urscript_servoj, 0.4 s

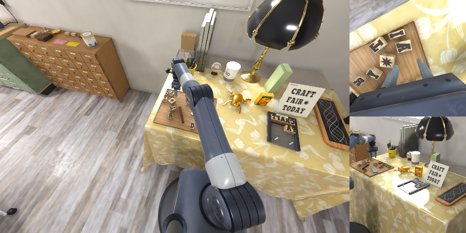R joints -29 84 13 0 82 -55, 668 332 62, 0 1 -100, 99 -11 0, 52. Torso joints 498. Base. Camera 11 172 751, 54 15 -83, 26 -96 0
servoj([-0.4982, 1.4708, 0.2260, 0.0060, 1.4356, -0.9626])
rq_move(135)
set_torso([0.498])
set_base([0.000, 0.000, 0.0000])

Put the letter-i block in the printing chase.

servoj([-0.4975, 1.4726, 0.2242, 0.0050, 1.4367, -0.9633])
set_base([-0.003, 0.030, -0.0003])
